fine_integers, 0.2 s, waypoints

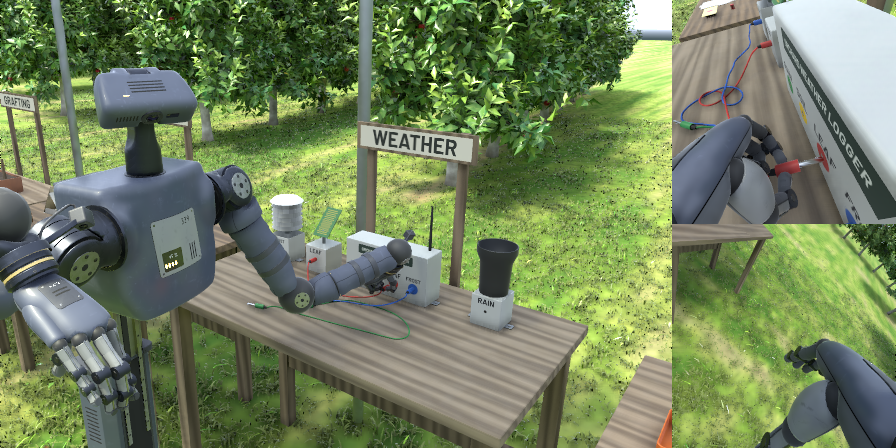R 375 -436 399, 0 0 -100, 100 0 0, 96, tips 15 -12 123, 21 106 124, 4 106 125, -13 107 122, -28 104 102. L 307 670 39, 12 40 -91, 99 -12 8, 2, tips 17 -34 106, 19 -58 109, 7 -45 64, -10 -43 57, -21 -41 52. Base. Camera 914 -845 807, -43 84 -32, 89 46 0
37521,-43622,39914,-22206,-22218,-1,9600,1492,-1206,12305,2112,10566,12424,394,10633,12532,-1255,10669,12162,-2816,10436,10223,30729,67031,3915,-21340,-19259,-5398,241,1678,-3374,10635,1869,-5754,10855,657,-4475,6394,-1022,-4250,5670,-2143,-4106,5185,0,0,0

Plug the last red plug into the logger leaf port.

37475,-43651,39918,-22205,-22222,-3,9600,1492,-1200,12307,2112,10562,12425,393,10631,12533,-1256,10666,12164,-2816,10434,10224,30820,67746,4009,-21324,-19268,-5420,0,1741,-3763,10442,1947,-5236,10533,658,-4474,6403,-1033,-4268,5621,-2097,-4104,5199,-2,0,2
